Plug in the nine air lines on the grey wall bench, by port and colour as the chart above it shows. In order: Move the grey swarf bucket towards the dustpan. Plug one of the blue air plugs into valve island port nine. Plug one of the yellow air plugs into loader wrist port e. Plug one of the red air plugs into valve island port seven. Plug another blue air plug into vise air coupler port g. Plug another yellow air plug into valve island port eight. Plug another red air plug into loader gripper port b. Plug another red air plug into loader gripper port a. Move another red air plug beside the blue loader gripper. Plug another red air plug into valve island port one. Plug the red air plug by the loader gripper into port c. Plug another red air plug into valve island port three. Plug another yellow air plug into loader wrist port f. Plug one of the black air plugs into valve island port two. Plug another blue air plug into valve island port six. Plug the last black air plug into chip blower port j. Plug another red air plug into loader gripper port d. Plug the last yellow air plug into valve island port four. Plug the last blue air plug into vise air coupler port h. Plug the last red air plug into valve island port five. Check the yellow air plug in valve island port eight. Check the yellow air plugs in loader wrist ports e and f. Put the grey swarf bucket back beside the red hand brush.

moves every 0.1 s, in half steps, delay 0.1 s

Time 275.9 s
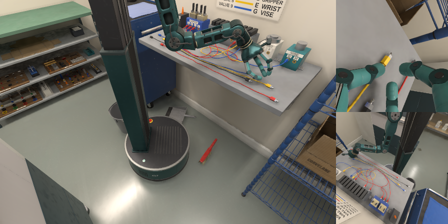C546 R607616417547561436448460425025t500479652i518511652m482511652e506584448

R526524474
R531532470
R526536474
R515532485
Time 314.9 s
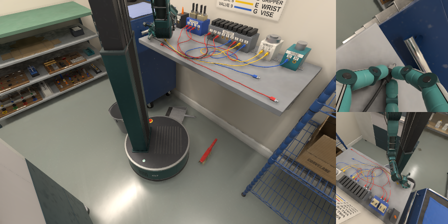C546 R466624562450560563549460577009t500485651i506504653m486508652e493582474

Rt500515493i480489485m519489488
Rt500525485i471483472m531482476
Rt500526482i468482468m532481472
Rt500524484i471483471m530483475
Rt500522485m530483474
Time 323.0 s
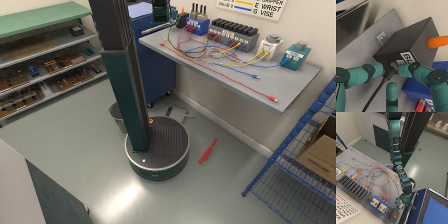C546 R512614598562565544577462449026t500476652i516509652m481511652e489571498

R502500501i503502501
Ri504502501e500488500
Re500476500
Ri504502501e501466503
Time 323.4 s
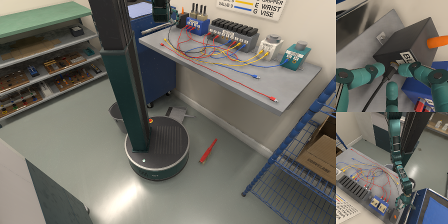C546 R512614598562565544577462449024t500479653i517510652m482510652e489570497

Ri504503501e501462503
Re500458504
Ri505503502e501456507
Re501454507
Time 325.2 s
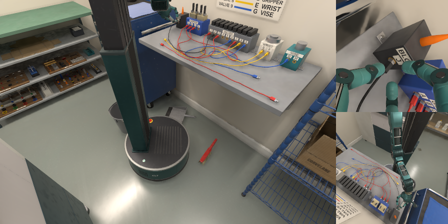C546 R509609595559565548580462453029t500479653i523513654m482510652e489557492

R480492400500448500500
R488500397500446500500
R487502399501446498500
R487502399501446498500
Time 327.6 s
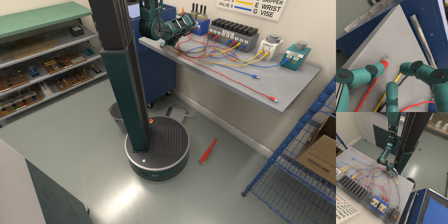C546 R490619524459553574558453566026t500479653i519511652m482510652e484568442

R485524524478498499500
R491526511
R497524503496500500500
R501516498
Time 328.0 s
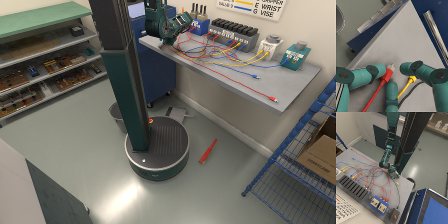C546 R487624528458560568558459571023t500482651i519511652m483510652e487569446

Rt500496501m498501501
R503514499t500495502
Rt500494502m496502502
Rt500493503
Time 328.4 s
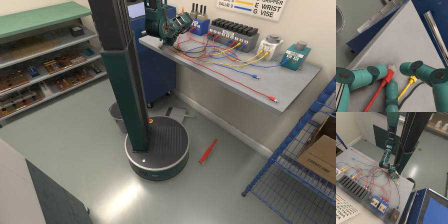C546 R487624528458560568558459571021t500483651i519511652m485509651e487569447

Rt500492503m495503503
Rt500500502i496498500m501500502
Rt500501502
Ri496498500m502499501
Rt500495501i496498500m497501501
Rt500495501i496498500
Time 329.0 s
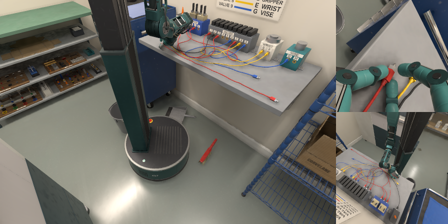C546 R488624527458560568558459571016t500485651i516509652m486508652e487569447

Ri496498500
Ri496497500
Ri496497500
Ri495497500
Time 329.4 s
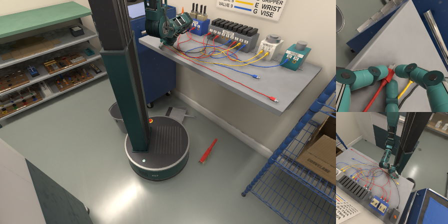C546 R488624528458560568558459571013t500485651i512507653m486508651e487569447

Ri495497500
Ri495497500
Rt500501500i493496496m504498498
Rt500513494i481489485m518490489
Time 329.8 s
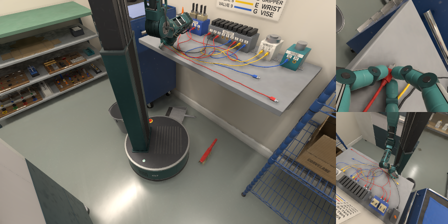C546 R488624528458560568558459571010t500485651i507504653m486508651e487569447

Rt500523487i470483472m530483478
Rt500524484i467481467m532482474
Rt500523485i469482469m529483476
Rt500521486i470483470
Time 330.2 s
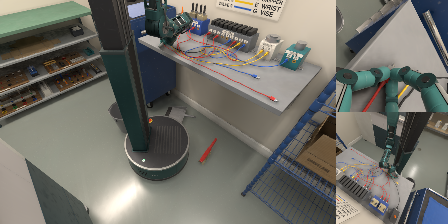C546 R487624528458559569558459571001t500489648i503502650m490506650e487569447

Rt500520487i471483472
hold
Ri509505505
Ri513508506
Ri518510508
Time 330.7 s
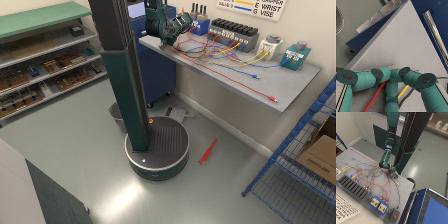C546 R488624528458559569558459571001t500489648i503502649m490506650e487569447

Ri509505504
Ri497498499
Ri492495496
hold
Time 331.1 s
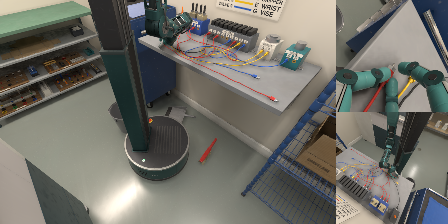C546 R488624528458560568558459571010t500490648i516509656m490506650e487569447

hold
hold
hold
R500490496
R503468499497504501500
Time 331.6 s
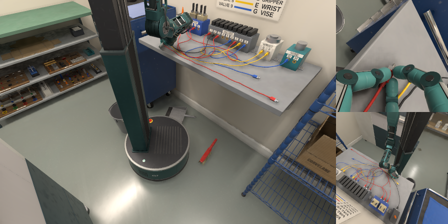C546 R488624528458560568557459571005t500490648i509505652m490506650e487569447

R516448513499514502500
R534444523500528500500
R547452533502542501500
R554460541502550501500
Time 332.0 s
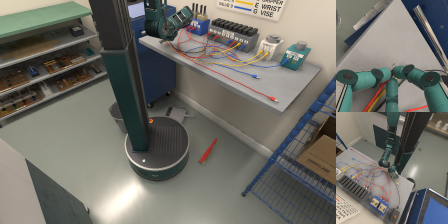C546 R491616530465561571564460565005t500490648i509505652m490506650e486569445

R561464546502554501500
R563466547500554500500
R562474542500554500500
R562482538500554500500
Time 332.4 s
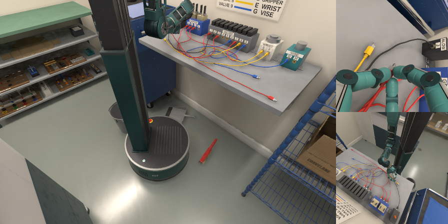C546 R506607540497561579585461534005t500490648i509505652m490506650e487569446

R563492531503556499500
R562498529503556499500
R561504526500556500500
R563506525500554500500
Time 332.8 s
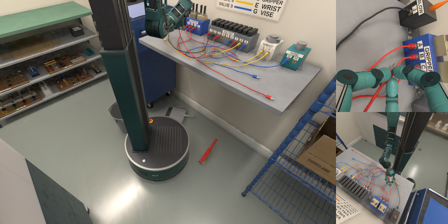C546 R518605546524560576592460503005t500490648i509505652m490506650e487569446

R561510526500550500500
R555514524497546501500
R546518520497540503500
R539522517497534503500
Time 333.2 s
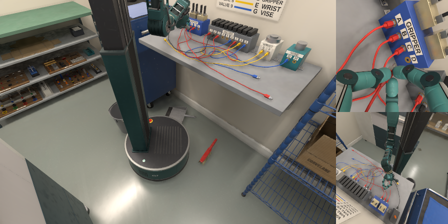C546 R531607551549561562587461470005t500490648i509505652m490506650e490569451

R534524517497526503500
R534522521497520503500
R534520523
R530516522499504502500
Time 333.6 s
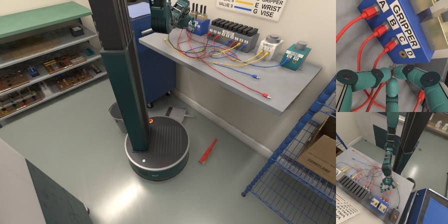C546 R539612555559564549580462454005t500490648i509505652m490506650e493568458

R518510514
hold
hold
hold
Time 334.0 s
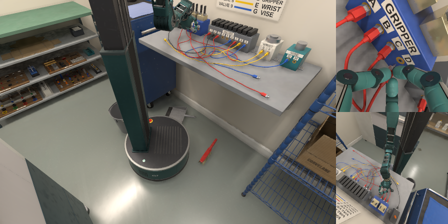C546 R543614558559565548580462453005t500490648i509505652m490506650e495568462

hold
R502500501501504498500
R505500504501510498500
R507502505501512498500
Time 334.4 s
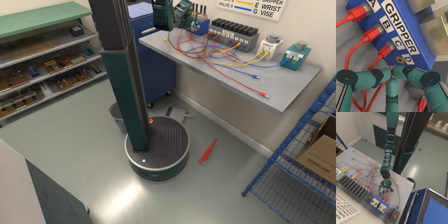C546 R543614558560564548579462452005t500490648i509505652m490506650e495568462

R508500508503512499500
R509500508
R512498512500504500500
R516500513
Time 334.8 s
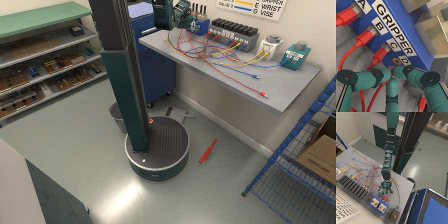C546 R545614559564563544575462446005t500490648i509505652m490506650e495567464

R516500513
R520498515
R523496517
R521496516
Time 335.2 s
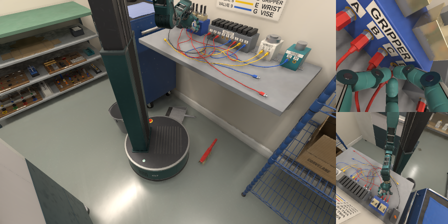C546 R546615561563564543575462446005t500490648i509505652m490506650e497567467

hold
hold
Ri500500501
Ri501501502
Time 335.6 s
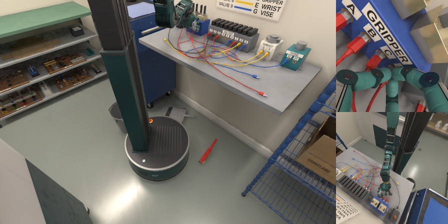C546 R547614562563564543575462446003t500490648i507504651m490506650e497567468

R510498507i502501503
R500500500i503502503
R495500496i504502502
Ri505503501
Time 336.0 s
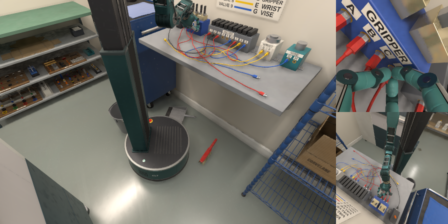C546 R547614562564564543575462446003t500490648i507504653m490506650e497567467

R496500494
R495500496
hold
R495500496t500511494i499500500m517490488
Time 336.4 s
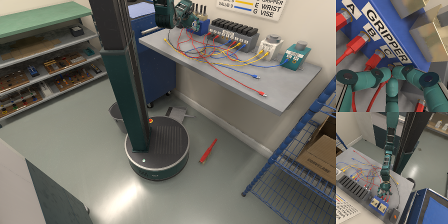C546 R547614561564563543575462446004t500489648i508505652m490506650e497567466

Rt500501499m502499499
R493500495t500499500i501500500m499500500
R492500492
R491494492
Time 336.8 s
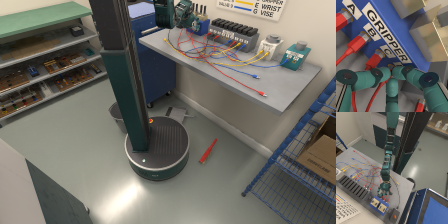C546 R547614561564563543575462446006t500488648i508505652m489506650e496567466

R488482488t500501500
R479468482500492500500m501499500
R466462468499478502500t500499502i503502500m499500501
R454466460499464502500t500497502i505503500m498501501
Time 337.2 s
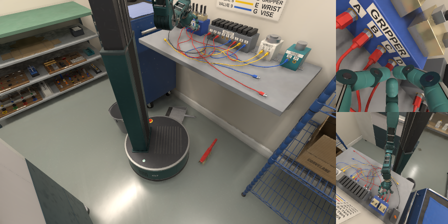C546 R543610558562564545577462449006t500489648i509505652m489506650e494568460

R441478459499456502500t500496503i505503500m497502502
R433490464500450500500
R431496468500446500500t500498502m498501501
R431500472500446500500t500499501
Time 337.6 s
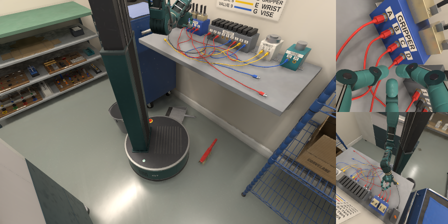C546 R532606551547565560588462472014t500485651i514508652m487508652e491569453

R431502472500446500500
R432506471501448498500t500499500
R434506471503448499500
R431510472503448499500
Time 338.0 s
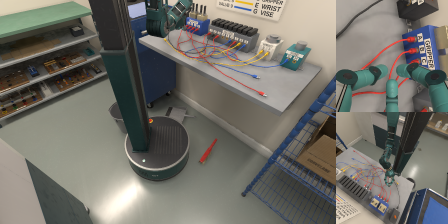C546 R517606545522564574592462506016t500484652i514508652m486508652e488569447

R433510473504448500500
R433514473504448502500
R436516477504450502500
R447524481502458501500
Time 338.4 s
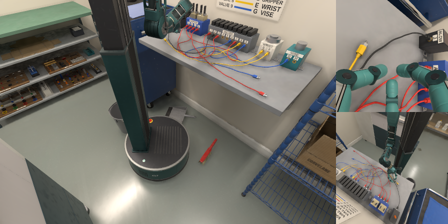C546 R500609539490561578582461542016t500483652i514508652m486508652e486569445

R468538488502474501500
R487540494
R496524498500498500500
R501508498
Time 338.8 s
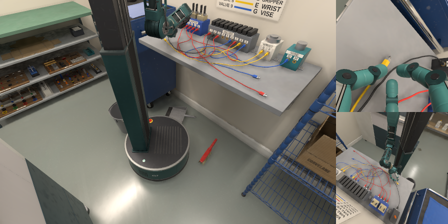C546 R494615537477560577575460553016t500483652i514508652m486508652e487569445

hold
hold
hold
R495508522t500498500i502501500m497502500
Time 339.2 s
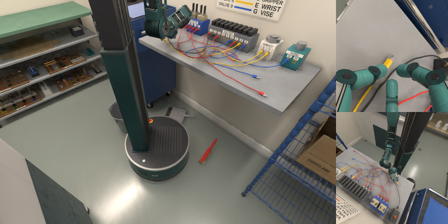C546 R494616536477560576574460554016t500483652i514508652m486508652e487569445

R491518542500498500500t500496500i504502500m496503500
R492526544t500496500
R493528532
R490522513500498500500
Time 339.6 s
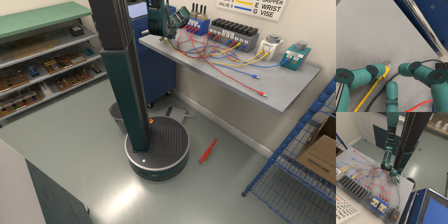C546 R492620544477560576574460554025t500479652i518510652m482510652e490569451

R483512499500494500500
R478506490500490500500
R477502488500490500500
R477500488500490500500
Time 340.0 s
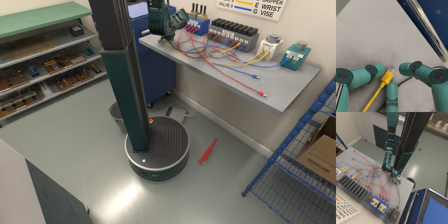C546 R489622543473560575571460558025t500479652i518510652m482510652e490569451

R478500490500490500500
R485500495
hold
hold
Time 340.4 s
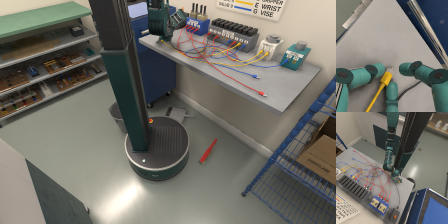C546 R485622542469560574568460561025t500479652i518510652m482510652e489569450

hold
R505504498500494500500
R512508498500490500500
R511514500500492500500
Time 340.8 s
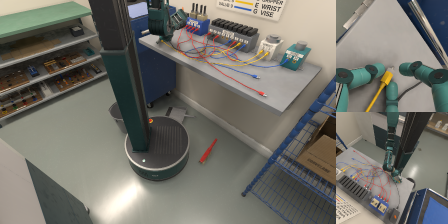C546 R486623541467560573566460563025t500479652i518510652m482510652e490569451

R504516500
R501514498
Rt500497501
Rt500496502m498501501
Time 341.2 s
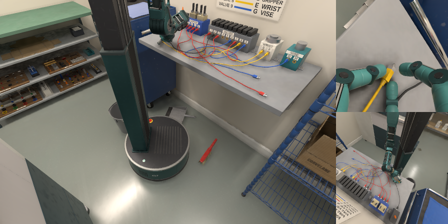C546 R487624542465559573565459564022t500482651i518510652m483510651e491569453

R501512498t500495502m497502501
Rt500498502i498499500m500500501
Rt500501502i496498500m502499501
Rt500502501
Rt500502501i496498500m502499501
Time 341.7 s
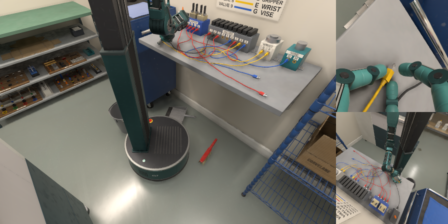C546 R487624542465559573565459564018t500484651i516509652m485509651e491569453

Rt500497501i496498500m498501501
Ri496498500
Ri496497500
Ri495497500
